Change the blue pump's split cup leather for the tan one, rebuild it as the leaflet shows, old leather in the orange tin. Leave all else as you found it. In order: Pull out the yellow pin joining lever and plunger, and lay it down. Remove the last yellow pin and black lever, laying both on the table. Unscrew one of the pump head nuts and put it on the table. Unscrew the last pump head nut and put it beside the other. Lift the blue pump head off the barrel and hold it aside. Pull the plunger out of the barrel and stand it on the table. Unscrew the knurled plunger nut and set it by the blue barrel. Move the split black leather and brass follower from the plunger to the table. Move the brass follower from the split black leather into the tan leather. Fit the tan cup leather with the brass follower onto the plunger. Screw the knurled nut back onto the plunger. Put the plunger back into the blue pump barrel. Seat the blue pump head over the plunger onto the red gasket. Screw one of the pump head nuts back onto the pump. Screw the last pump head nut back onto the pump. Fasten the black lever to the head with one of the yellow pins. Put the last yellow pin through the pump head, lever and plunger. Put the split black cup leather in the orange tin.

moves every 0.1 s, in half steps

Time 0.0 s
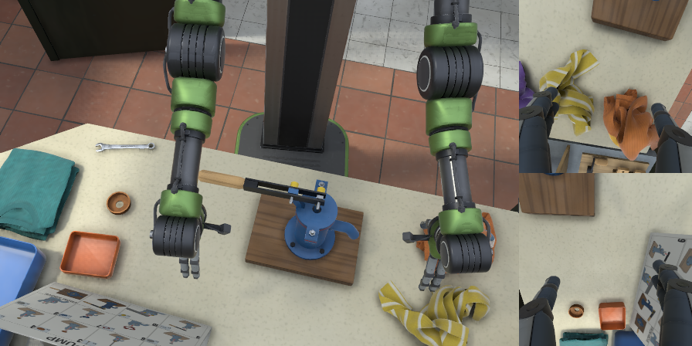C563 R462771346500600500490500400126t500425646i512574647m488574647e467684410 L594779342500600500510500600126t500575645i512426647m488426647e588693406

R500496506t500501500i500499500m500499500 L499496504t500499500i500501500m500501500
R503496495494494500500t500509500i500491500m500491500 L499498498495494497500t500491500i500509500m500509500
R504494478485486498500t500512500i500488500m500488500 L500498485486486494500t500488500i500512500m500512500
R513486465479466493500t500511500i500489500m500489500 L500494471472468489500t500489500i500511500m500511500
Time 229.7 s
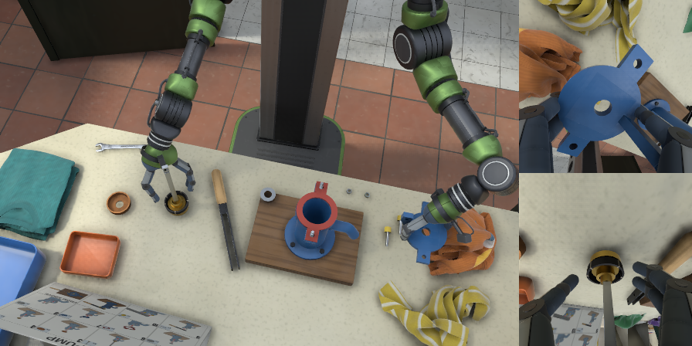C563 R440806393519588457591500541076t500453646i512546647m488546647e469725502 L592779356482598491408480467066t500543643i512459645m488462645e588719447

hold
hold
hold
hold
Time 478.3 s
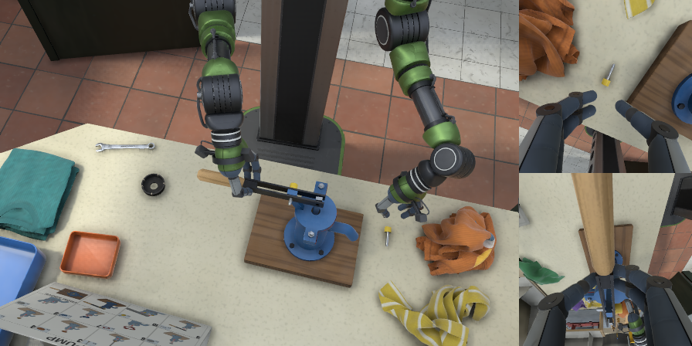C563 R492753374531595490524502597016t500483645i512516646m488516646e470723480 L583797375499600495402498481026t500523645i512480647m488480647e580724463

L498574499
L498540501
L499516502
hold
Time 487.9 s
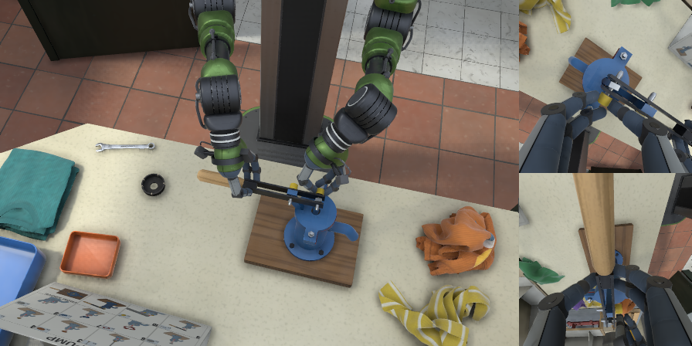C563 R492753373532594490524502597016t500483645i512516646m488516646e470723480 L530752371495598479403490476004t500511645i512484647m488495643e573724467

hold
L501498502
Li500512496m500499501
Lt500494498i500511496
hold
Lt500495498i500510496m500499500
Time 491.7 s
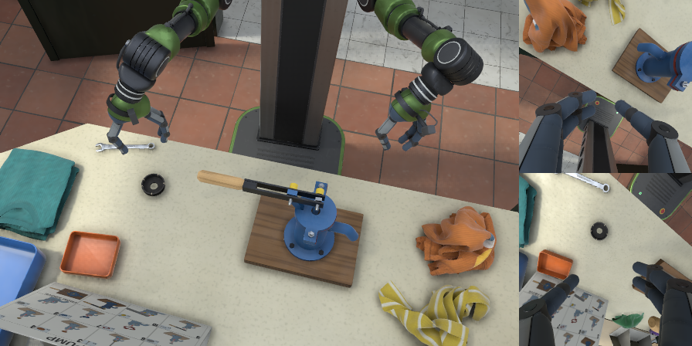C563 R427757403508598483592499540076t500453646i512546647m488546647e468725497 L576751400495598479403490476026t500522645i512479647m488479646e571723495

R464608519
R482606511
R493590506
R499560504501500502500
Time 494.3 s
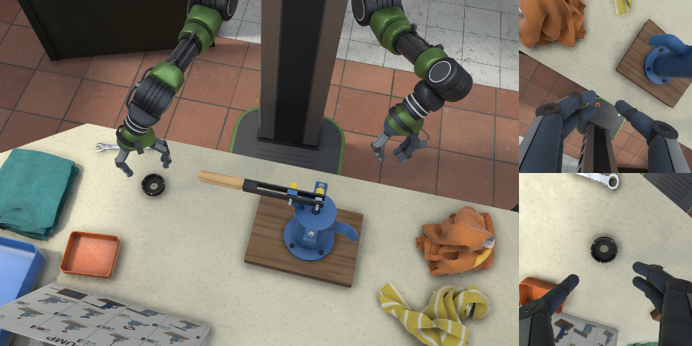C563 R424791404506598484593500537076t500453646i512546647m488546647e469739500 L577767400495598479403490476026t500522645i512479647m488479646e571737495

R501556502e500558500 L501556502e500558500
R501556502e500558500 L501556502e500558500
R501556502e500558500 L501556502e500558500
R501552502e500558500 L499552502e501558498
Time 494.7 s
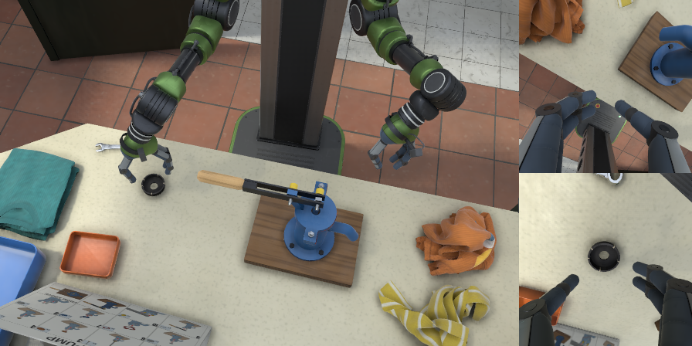C563 R424800404506598484593500537076t500453646i512546647m488546647e469748500 L577776400495598479403490476026t500522645i512479647m488479646e571746495

R501540502e500556500 L499542502e501558496
R501524502 Le501540496
L501512502
hold
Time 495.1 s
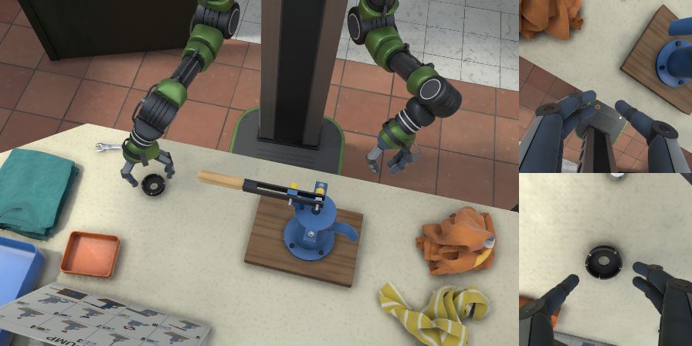C563 R424805404506598484593500536076t500453646i512546647m488546647e469755500 L577781400495598479403490476026t500522645i512479647m488479646e571753494

hold
hold
hold
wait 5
R499514502
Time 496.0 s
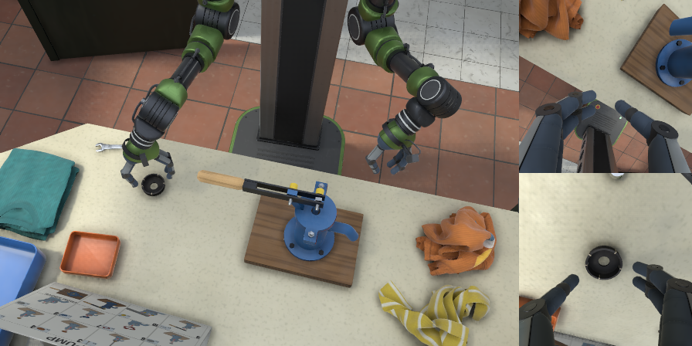C563 R424805404506598484593500537076t500453646i512546647m488546647e469755500 L577781400495598479403490476026t500522645i512479647m488479646e571753494

R497530503
R495540504
R497540503
R499534502
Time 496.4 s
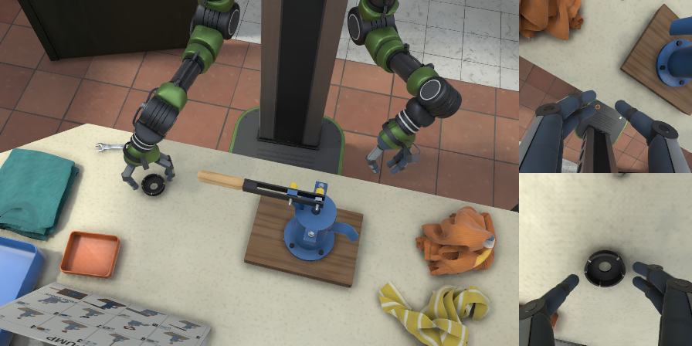C563 R424810404506599484593500537076t500453646i512546647m488546647e469755500 L577781400495598479403490476026t500522645i512479647m488479646e571753494

R499528502
R501518502
hold
hold
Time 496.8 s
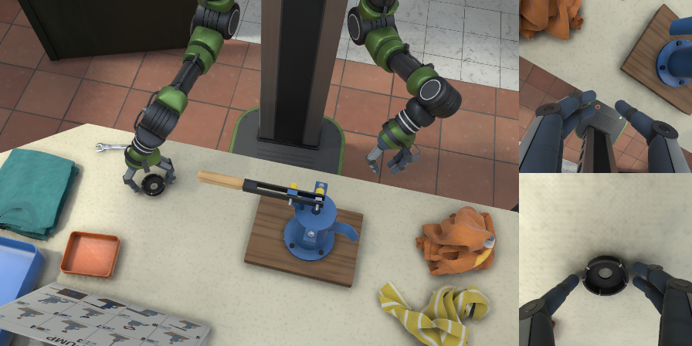C563 R424814404506598484593500537076t500453646i512546647m488546647e469755500 L577781400495598479403490476026t500522645i512479647m488479646e571753494

Rt500503500i500496500m500496500
Rt500511500i500488500m500489500
Rt500511500i500488500m500489500
Rt500501500i500499500m500499500
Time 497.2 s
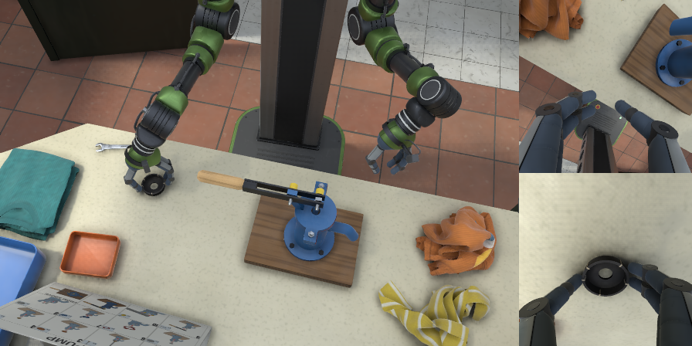C563 R424814404506598484593500537060t500461646i512538647m488538647e469755500 L577781400495598479403490476026t500522645i512479647m488479646e571753494

Rt500505499i500496499m500496499
Rt500511498i500492499m500492499
Rt500515497i500489498m500489498
Rt500512498
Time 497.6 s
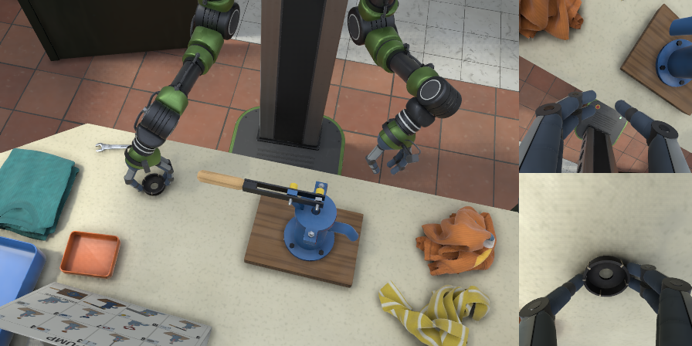C563 R424814404506598484593500537057t500463645i512537646m488537647e469755500 L577781400495598479403490476026t500522645i512479647m488479646e571753494

Rt500513498i500488499m500488499
hold
hold
R499484502m500488498
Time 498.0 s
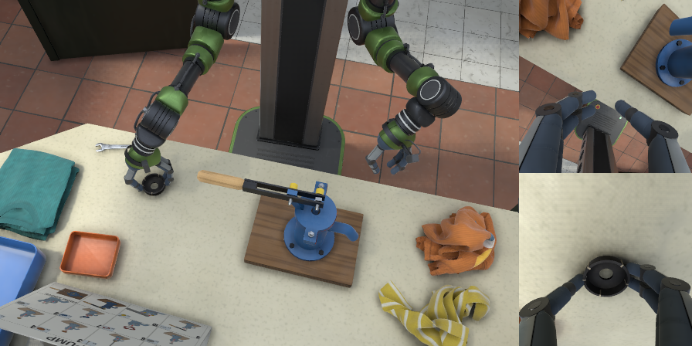C563 R424814404506598484593500537056t500463645i512536647m488537647e469755500 L577781400495598479403490476026t500522645i512479647m488479646e571753494

R499466502
R499434502
R500410500
R493396490
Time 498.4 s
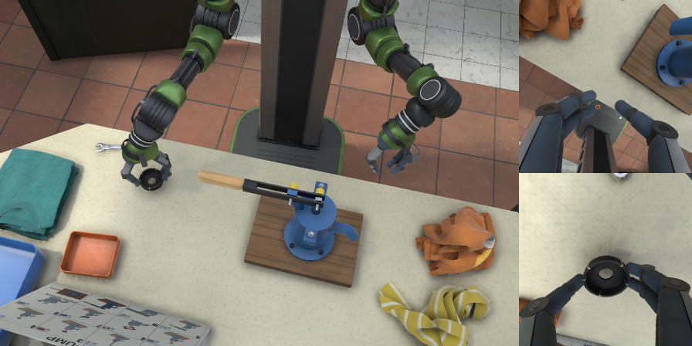C563 R423804404506598483593501536056t500463645i512536647m488537647e469755500 L577781400495598479403490476026t500522645i512479647m488479646e571753494

R482398474
R464420446
R446446422
R432472401
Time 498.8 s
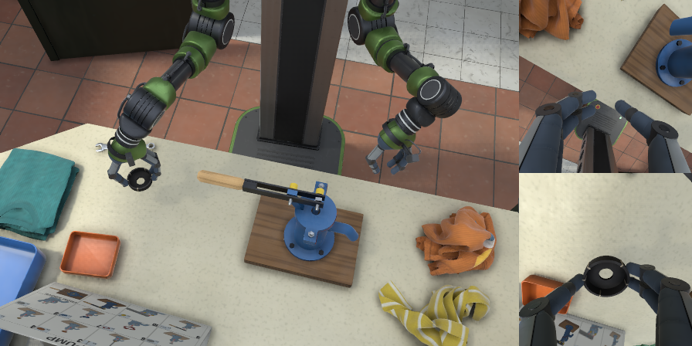C563 R418793396506598484593500536056t500463645i512536647m488537647e465755491 L577781400495598479403490476026t500522645i512479647m488479646e571753494

R422486387
R417494380
R415496379
R415496379
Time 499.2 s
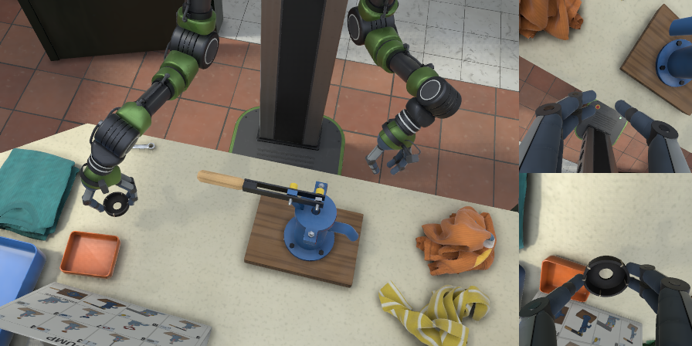C563 R405792377506599484593500537056t500463645i512536647m488537647e456750472 L577781400495598479403490476026t500522645i512479647m488479646e571753494

R417496378
R418500382
R425506391
R442526415
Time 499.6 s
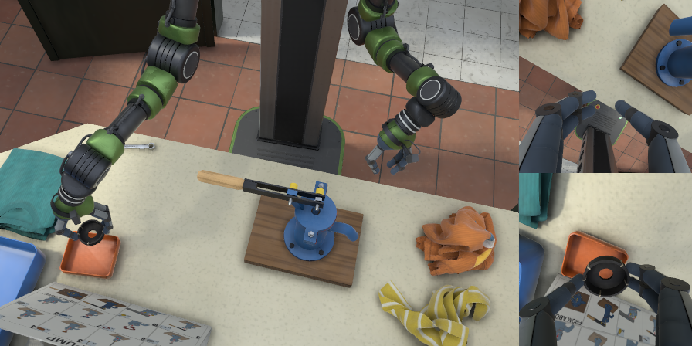C563 R392793358507599484593500537056t500463645i512536647m488537647e445740453 L577781400495598479403490476026t500522645i512479647m488479646e571753495

R463546444
R481560472
R493562490
R499546498
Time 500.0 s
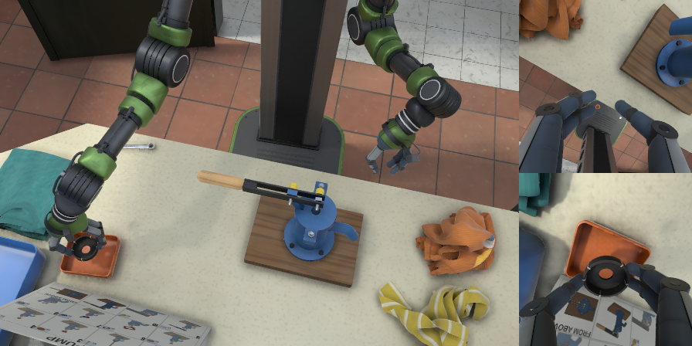C563 R388801353506599484593500537056t500463645i512536647m488537647e441734445 L577781400495598479403490476026t500522645i512479647m488479646e571753495

hold
hold
hold
hold
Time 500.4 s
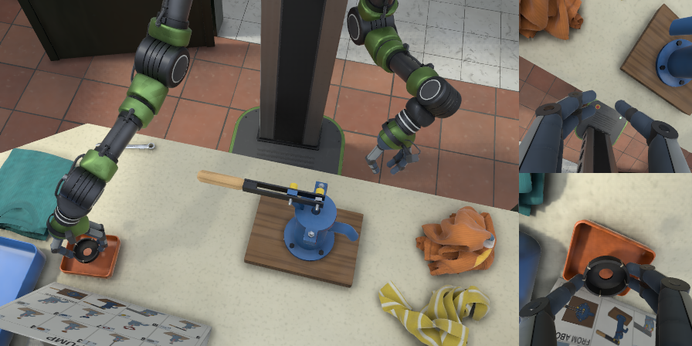C563 R388804353506598484593500537056t500463645i512536647m488537647e440733444 L577781400495598479403490476026t500522645i512479647m488479646e571753495

hold
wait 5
R501514504502500499500
R501532504506502498500
R501544504
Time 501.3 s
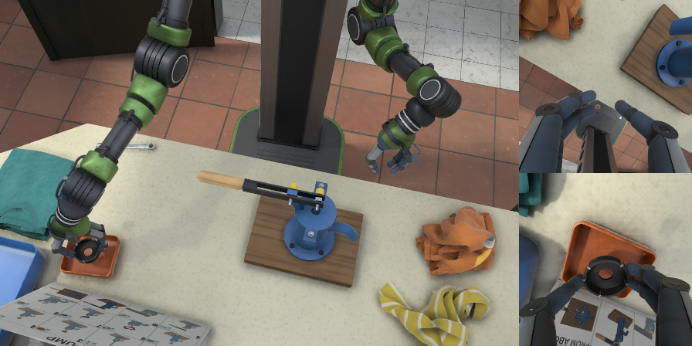C563 R388805353506599485593500536056t500463645i512536647m488537647e440733444 L577781400495598479403490476026t500522645i512479647m488479646e571753495

R501548502
R501540502
R501530504
R503516503
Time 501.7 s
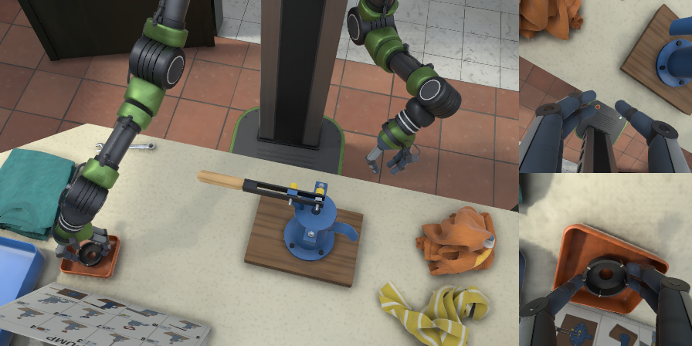C563 R388813353507599486593498536056t500463645i512536647m488537647e438729440 L577781400495598479403490476026t500522645i512479647m488479646e571753495

Rt500510499i500491499m500492499
Rt500503500i500497500m500497500
Rt500499500i500501500m500501500
R501502502t500498500i500502500m500502500
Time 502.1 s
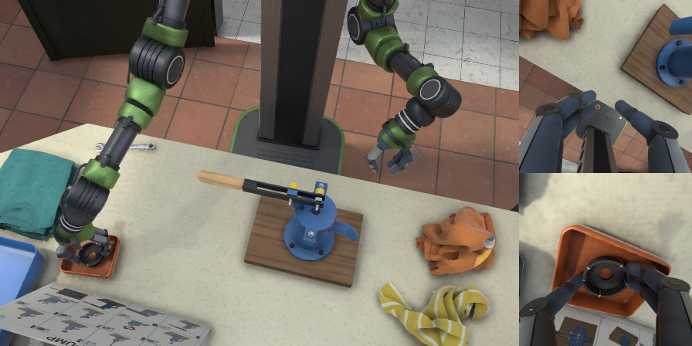C563 R389813353507599486593499536058t500462645i512537647m488537647e438729440 L577781400495598479403490476026t500522645i512479647m488479646e571753495

Rt500497500i500504500m500504500
Rt500496500i500505500m500504500
hold
Ri500505500
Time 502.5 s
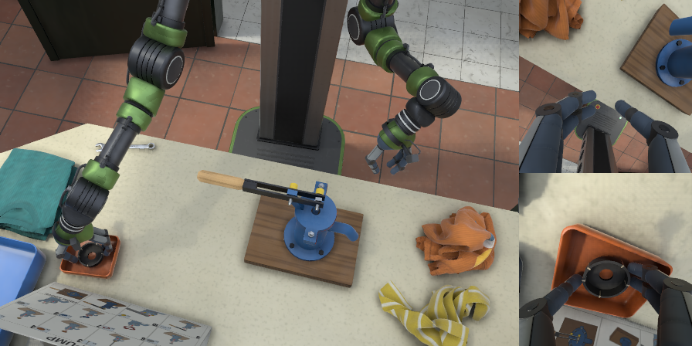C563 R388814353507599486593498536066t500458645i512540646m488541647e438729440 L577781400495598479403490476026t500522645i512479647m488479646e571753495

R503496503
R501476502
R501452502i500503500
R501414502i500501500
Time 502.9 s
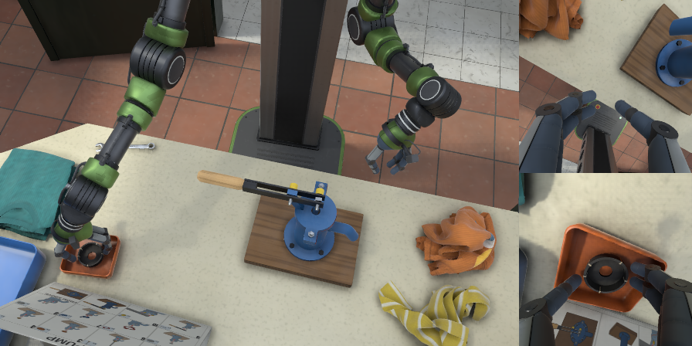C563 R388810353507599486593499536068t500457645i512544646m488542647e439730441 L577781400495598479403490476026t500522645i512479647m488479646e571753495

R501384504i500499500
R503364503
R503356503
R504356505
